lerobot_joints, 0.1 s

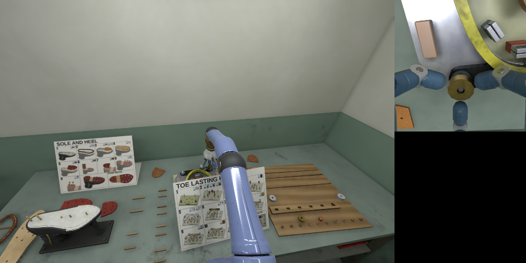R joints 8 69 9 42 -8 70 -58, 696 -55 80, -1 0 -100, 56 83 -1, 36, tips 0 -27 132, 22 13 132, -22 13 132. Torso joints 583. Base. Camera 28 136 807, 82 -14 -56, -16 -99 0
{"j1.pos": 8.0, "j2.pos": 68.8, "j3.pos": 8.6, "j4.pos": 42.3, "j5.pos": -8.5, "j6.pos": 70.0, "j7.pos": -58.1, "grip.pos": 25, "thumb_x.pos": 0.0, "thumb_y.pos": -26.6, "thumb_z.pos": 132.4, "index_x.pos": 22.5, "index_y.pos": 13.2, "index_z.pos": 132.3, "middle_x.pos": -22.2, "middle_y.pos": 12.8, "middle_z.pos": 132.1, "t1.pos": 583.3, "forward.pos": 0.0, "left.pos": 0.0, "turn_left.pos": 0.0}

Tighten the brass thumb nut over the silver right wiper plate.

{"j1.pos": 9.6, "j2.pos": 69.2, "j3.pos": 13.4, "j4.pos": 42.1, "j5.pos": -13.1, "j6.pos": 70.4, "j7.pos": -85.4, "grip.pos": 26, "thumb_x.pos": 0.0, "thumb_y.pos": -26.1, "thumb_z.pos": 131.7, "index_x.pos": 22.7, "index_y.pos": 13.4, "index_z.pos": 132.4, "middle_x.pos": -22.3, "middle_y.pos": 13.0, "middle_z.pos": 132.2, "t1.pos": 583.3, "forward.pos": 0.0, "left.pos": 0.0, "turn_left.pos": 0.0}
